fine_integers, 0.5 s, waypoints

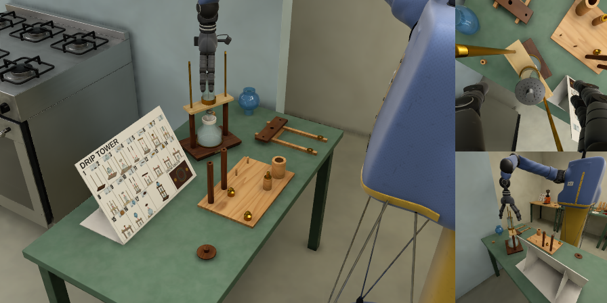R 853 -267 318, 1 2 -100, -46 89 2, 152, tips 0 -89 177, 15 87 179, -15 87 179. Base. Camera 11 1191 1136, 38 -73 -57, -89 -46 0
85299,-26723,31761,-7333,30416,319,15230,0,-8901,17719,1517,8682,17855,-1517,8703,17873,0,0,0

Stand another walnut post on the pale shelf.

82562,-23292,37475,-7351,30472,158,11568,0,-7142,17659,1517,6382,17824,-1517,6441,17831,-9,75,-2
